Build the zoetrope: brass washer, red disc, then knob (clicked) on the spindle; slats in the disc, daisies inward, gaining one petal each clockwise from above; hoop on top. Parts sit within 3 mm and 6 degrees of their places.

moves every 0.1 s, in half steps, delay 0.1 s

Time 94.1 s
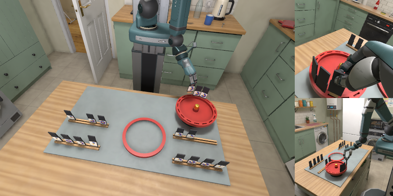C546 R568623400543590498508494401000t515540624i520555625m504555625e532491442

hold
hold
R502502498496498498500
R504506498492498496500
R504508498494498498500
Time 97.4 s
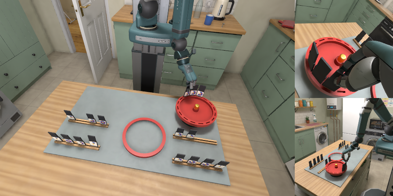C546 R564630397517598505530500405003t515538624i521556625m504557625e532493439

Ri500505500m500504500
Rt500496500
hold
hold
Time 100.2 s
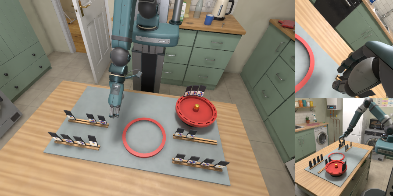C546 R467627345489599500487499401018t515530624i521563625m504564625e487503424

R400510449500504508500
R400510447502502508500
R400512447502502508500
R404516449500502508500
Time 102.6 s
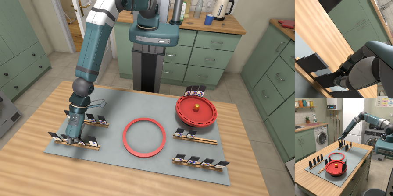C546 R431646326478598503485500401001t515538625i521555626m504554626e470534412

R516460509500498500500t501509497i500497498m501497498
R535460519500496500500t501513496i500496498m500496498
R559462532500492500500t501513496i500494498m500496498
R581466543500490500500
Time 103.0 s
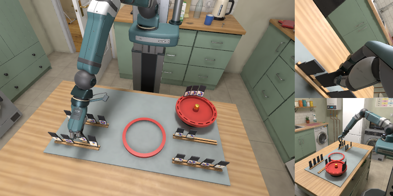C546 R438637330478597502488499401000t515540624i521555626m504554626e474523415

R592470551500488500500t501511496i499493497
R596474553500488500500
R598476553500486500500
R600478553500486500500
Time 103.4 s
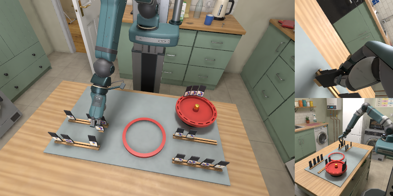C546 R458631340477597499497498400000t515540624i521555625m504554626e483509420

R600480553500486498500
R600480553500484498500
R600480553500484500500
R600480553500482500500
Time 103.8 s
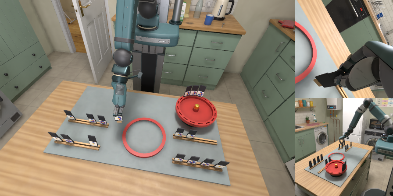C546 R478626352478597495509497400000t515540624i521555625m504554626e492499426

R600480553500482500500
R602480553500480498500
R602480553502480498500
R602480553502478498500
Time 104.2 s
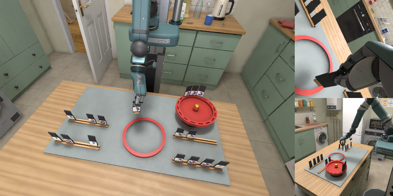C546 R496623361478597492521497402000t515540624i521555625m504554626e499494431

R602480553500476500500
R602480553500476498500
R602480555500476498500
R604480555500474498500
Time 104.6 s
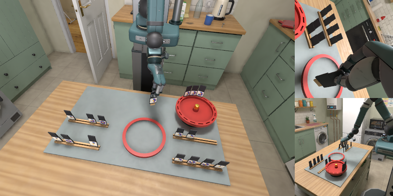C546 R519618374480597488539496408000t515540624i521555625m504554626e510486441

R604480555500472498500
R604482555500472498500
R606486555500470498500
R604490553500470498500
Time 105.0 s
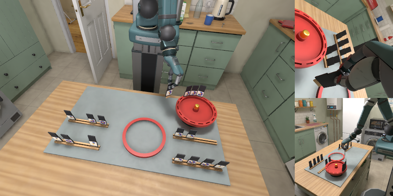C546 R537614383483597484555496416000t515540624i521555625m504554626e515483447

R592496547500474498500
R575508540500480498500
R549526526500488498500
R524542511502494498500
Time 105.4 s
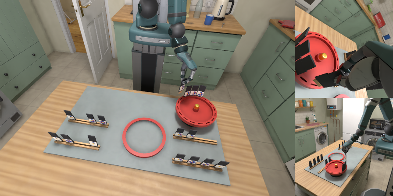C546 R553615392487597481568495427000t515540624i521555625m504554626e521483452

R512546504
R506540502
R502524502
hold
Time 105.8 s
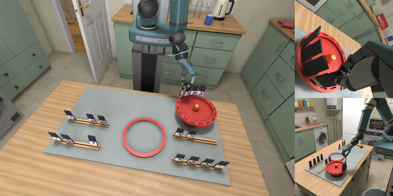C546 R555623393487597481569495428000t515540624i521555625m504554626e527488444

hold
hold
R504504498500498502500
R508510496500496502500t500510497m500495498
R508512496
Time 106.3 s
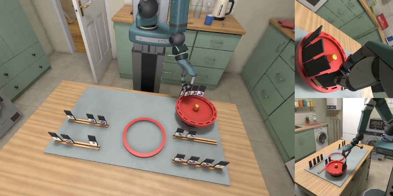C546 R556624393487597481570496428000t515540624i521555625m504554626e528489442

R504510498
R500510500
R500510500
R500510500
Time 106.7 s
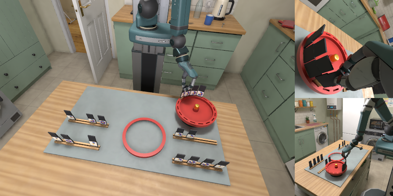C546 R557626392487597481570496429000t515540625i521555625m504554626e529491441

R500510500
hold
R500506500
hold
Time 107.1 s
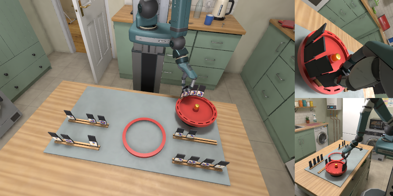C546 R557628392487597481570496429000t515540625i521554625m504554626e530492439

hold
hold
R500494500
R498484500
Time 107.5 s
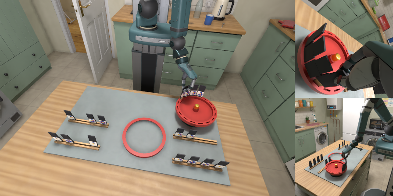C546 R557628392487597481570496429000t515540625i521554625m504554626e530492440

R498478502
R500480502
R500488500
R500496498
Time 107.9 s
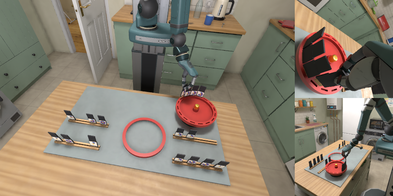C546 R557624392487597481570496429000t515540625i521554625m504554626e528489443

hold
hold
R500506502498498502500
R502512502498496502500
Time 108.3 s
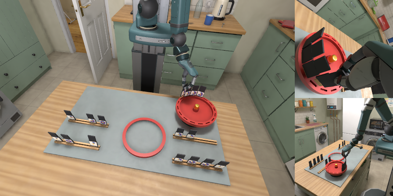C546 R557624392487597481571496429000t515540625i521554625m504554626e528489443

R502514502
R500514502
R500512500
R500512500
